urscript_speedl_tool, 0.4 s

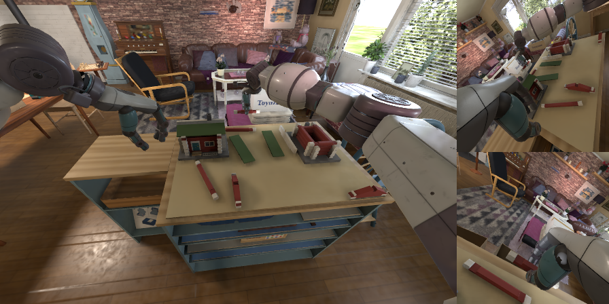R 102 424 830, 0 100 0, -5 0 100, 15, tips 21 41 153, 30 76 154, 6 76 154. L -225 282 366, 0 100 0, -57 0 -82, 31, tips 21 -32 153, 30 -83 155, 6 -83 155. Base. Head -6 42. Camera 1415, 0 67 74, 100 0 0

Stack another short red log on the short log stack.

speedl(in_tool([-0.239, -0.048, -0.016, -0.02, 0.01, -0.03]), a=5) # right
rq_move(254) # right
set_thumb([0.000, 0.000, 0.000]) # right
set_index([0.000, 0.000, 0.000]) # right
set_middle([0.000, 0.000, 0.000]) # right
speedl(in_tool([0.000, 0.000, 0.000, 0.00, 0.00, 0.00]), a=5) # left
rq_move(189) # left
set_thumb([0.000, 0.000, 0.000]) # left
set_index([0.000, 0.000, 0.000]) # left
set_middle([0.000, 0.000, 0.000]) # left
set_base([0.000, 0.000, 0.000])
set_head([0.00, 0.00])
